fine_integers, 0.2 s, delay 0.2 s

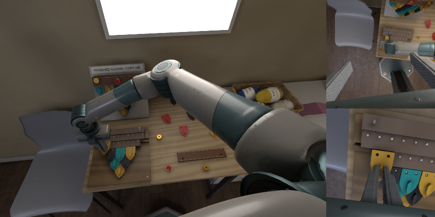R 547 119 60, 0 0 -100, -26 -97 0, 9. L 611 171 690, 0 0 -100, 0 -100 0, 128. Base. Head -21 50. Camera 128 -27 767, 59 -24 -77, -37 -93 0
54678,11888,6047,31099,-4143,27,889,61067,17137,68988,31413,17,-35,12800,0,0,0,-3750,8730

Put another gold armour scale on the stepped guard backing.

54630,11914,5106,31101,-4140,36,0,61075,17122,68984,31424,19,-17,12800,6,0,0,-3746,8723
